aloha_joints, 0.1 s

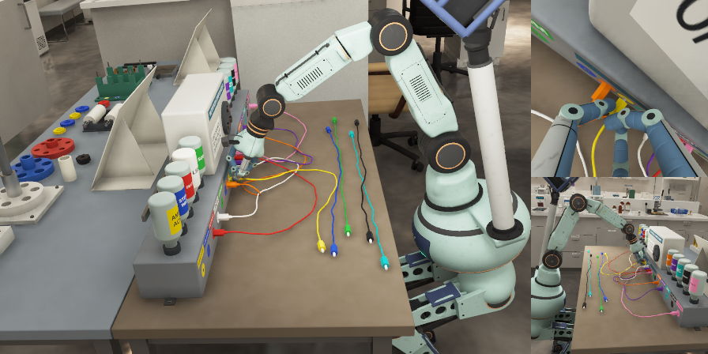R joints 4 6 103 -7 29 92, 581 -55 60, 47 -11 -87, -3 -99 11, 16, tips 0 -14 146, -11 -6 127, -17 13 148. Torso joints 12. Base. Camera 560 1313 767, -4 -88 -47, -99 9 -9
[0.068, 0.104, 1.793, -0.129, 0.503, 1.606, 0.11, 0.000, -0.014, 0.146, -0.011, -0.006, 0.127, -0.017, 0.013, 0.148, 0.012, 0.000, 0.000, 0.000]

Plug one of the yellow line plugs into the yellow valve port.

[0.067, 0.103, 1.793, -0.131, 0.502, 1.608, 0.12, 0.000, -0.018, 0.145, -0.010, -0.006, 0.128, -0.017, 0.012, 0.147, 0.012, 0.000, 0.000, 0.000]
